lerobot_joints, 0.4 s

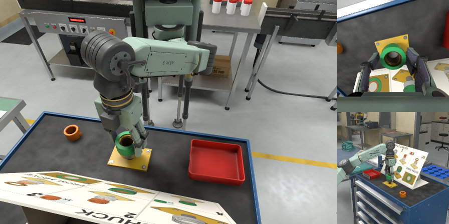R joints -18 110 73 61 80 114 158, 798 -153 79, 0 0 -100, 45 89 0, 68. Torso joints 583. Base. Camera 1113 -79 504, -70 7 -71, 8 100 2
{"j1.pos": -17.6, "j2.pos": 109.8, "j3.pos": 73.0, "j4.pos": 60.9, "j5.pos": 79.7, "j6.pos": 113.8, "j7.pos": 158.4, "grip.pos": 56, "t1.pos": 582.8, "forward.pos": 0.0, "left.pos": 0.0, "turn_left.pos": 0.0}

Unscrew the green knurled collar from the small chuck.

{"j1.pos": -17.5, "j2.pos": 109.7, "j3.pos": 72.7, "j4.pos": 60.9, "j5.pos": 80.0, "j6.pos": 114.0, "j7.pos": 165.9, "grip.pos": 38, "t1.pos": 582.8, "forward.pos": -0.2, "left.pos": 0.1, "turn_left.pos": 0.0}
